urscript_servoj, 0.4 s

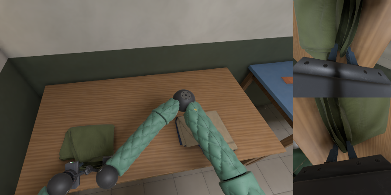R joints 96 1 -94 121 -114 98 42, 507 244 26, 50 0 -86, 84 -22 49, 28. L joints 115 92 -114 144 73 -65 -48, 533 385 27, 48 -18 -86, -85 18 -50, 26. Torso joints 461. Base. Camera 232 161 913, 56 -23 -79, -34 -94 3
servoj([1.6761, 0.0107, -1.6422, 2.1041, -1.9818, 1.7175, 0.7301]) # right
rq_move(191) # right
servoj([2.0066, 1.6114, -1.9966, 2.5051, 1.2684, -1.1370, -0.8377]) # left
rq_move(195) # left
set_torso([0.461])
set_base([0.000, 0.000, 0.0000])

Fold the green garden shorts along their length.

servoj([1.6746, 0.0132, -1.6254, 2.1095, -1.9636, 1.7172, 0.7337]) # right
servoj([2.0149, 1.6041, -1.9805, 2.5024, 1.3152, -1.1810, -0.8461]) # left
set_base([0.000, 0.000, 0.0003])
